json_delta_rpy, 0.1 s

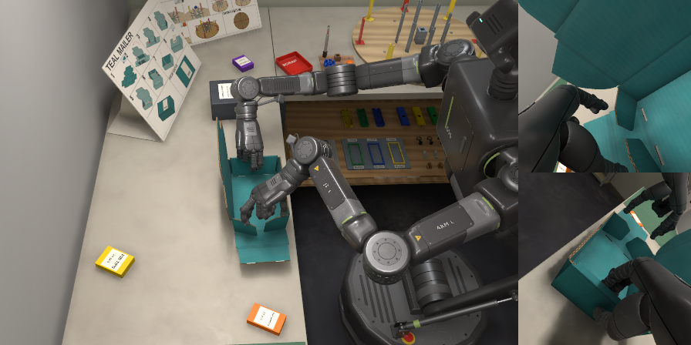R 601 -132 800, 5 11 -99, -15 98 10, 8, tips 16 38 122, 24 63 124, 7 60 124, -10 43 56, -22 42 51. L 580 99 853, 3 20 -98, -98 -20 -7, 83, tips 15 2 125, 23 -95 127, 6 -98 125, -10 -40 66, -21 -39 60. Base. Camera 664 887 1922, -5 -66 -75, -100 5 2

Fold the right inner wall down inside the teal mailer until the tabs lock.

{"right": {"grip": 0.00}, "left": {"position": {"x": 1.7, "y": 2.8, "z": -2.6}, "rotation": {"roll": 0.1, "pitch": 0.2, "yaw": -0.2}, "grip": 0.84, "index": {"index_x": 0.0, "index_y": -5.0, "index_z": 0.0}, "middle": {"middle_x": 0.0, "middle_y": 1.0, "middle_z": 0.0}}}
